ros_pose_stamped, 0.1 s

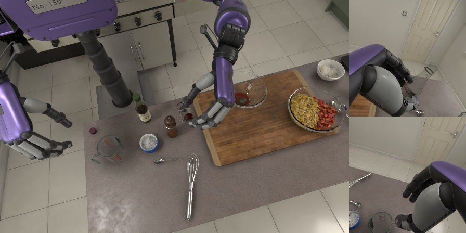R 804 -16 328, 4 39 -92, 100 -9 0, 56, tips 26 40 218, 37 123 220, 7 123 219, -22 124 213, -48 128 191. L 831 441 269, 18 -81 -56, -98 -19 -4, 45, tips 26 -45 218, 36 -116 219, 6 -117 219, -22 -110 212, -48 -114 191. Camera 1208 353 990, -47 4 -88, 25 96 -9
right_pose: {position: {x: 0.8044, y: -0.0165, z: 0.3277}, orientation: {x: -0.725, y: -0.659, z: -0.148, w: 0.135}}
right_gripper: {position: 0.0564}
right_thumb: {thumb_x: 0.0258, thumb_y: 0.0404, thumb_z: 0.2180}
right_index: {index_x: 0.0365, index_y: 0.1229, index_z: 0.2196}
right_middle: {middle_x: 0.0066, middle_y: 0.1230, middle_z: 0.2189}
right_ring: {ring_x: -0.0218, ring_y: 0.1241, ring_z: 0.2130}
right_little: {little_x: -0.0484, little_y: 0.1276, little_z: 0.1912}
left_pose: {position: {x: 0.8313, y: 0.4408, z: 0.2693}, orientation: {x: 0.675, y: -0.569, z: 0.373, w: 0.287}}
left_gripper: {position: 0.0445}
left_thumb: {thumb_x: 0.0263, thumb_y: -0.0453, thumb_z: 0.2175}
left_index: {index_x: 0.0362, index_y: -0.1155, index_z: 0.2193}
left_middle: {middle_x: 0.0065, middle_y: -0.1165, middle_z: 0.2194}
left_ring: {ring_x: -0.0222, ring_y: -0.1104, ring_z: 0.2124}
left_little: {little_x: -0.0481, little_y: -0.1141, little_z: 0.1910}

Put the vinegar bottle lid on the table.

right_pose: {position: {x: 0.8377, y: -0.0136, z: 0.3358}, orientation: {x: -0.727, y: -0.640, z: -0.192, w: 0.157}}
right_gripper: {position: 0.0563}
right_thumb: {thumb_x: 0.0259, thumb_y: 0.0405, thumb_z: 0.2180}
right_middle: {middle_x: 0.0067, middle_y: 0.1238, middle_z: 0.2188}
right_ring: {ring_x: -0.0218, ring_y: 0.1237, ring_z: 0.2130}
right_little: {little_x: -0.0487, little_y: 0.1276, little_z: 0.1912}
left_pose: {position: {x: 0.8474, y: 0.3898, z: 0.2689}, orientation: {x: 0.667, y: -0.548, z: 0.404, w: 0.302}}
left_gripper: {position: 0.0294}
left_thumb: {thumb_x: 0.0281, thumb_y: -0.0721, thumb_z: 0.2106}
left_index: {index_x: 0.0359, index_y: -0.1011, index_z: 0.2162}
left_middle: {middle_x: 0.0068, middle_y: -0.1084, middle_z: 0.2168}
left_ring: {ring_x: -0.0220, ring_y: -0.1089, ring_z: 0.2121}
